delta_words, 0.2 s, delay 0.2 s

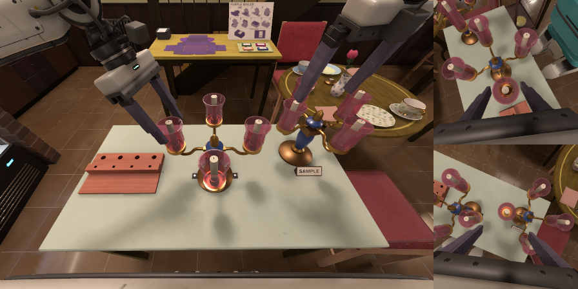R 252 196 326, -4 99 14, 96 0 27, 128. L -122 285 300, 36 93 -9, -25 0 -97, 83. Base. Head 0 50. Camera 553, 0 77 64, 100 0 0

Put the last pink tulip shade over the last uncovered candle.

L left 1 up 13 tipaway 0 B500500500
